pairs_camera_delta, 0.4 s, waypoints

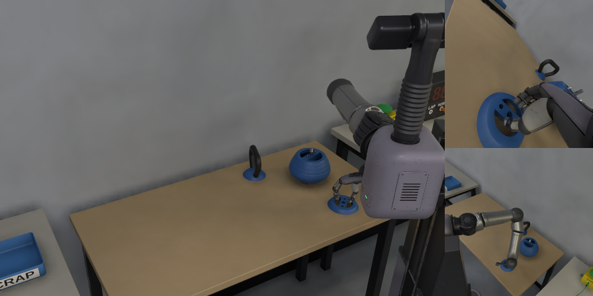R 437 182 1834, -13 89 45, -93 -27 26, 30, tips 13 18 105, 17 61 105, 3 61 105, -10 61 102. Base. Camera 1899, 1 -86 -51

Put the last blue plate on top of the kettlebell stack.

position x=+0 y=+14 z=+5 grip=-1 thumb thumb_x=+0 thumb_y=-1 thumb_z=+0 middle middle_x=+0 middle_y=+0 middle_z=+0 ring ring_x=+0 ring_y=+1 ring_z=+0 | base forward=+0 left=+0 turn_left=+0.0
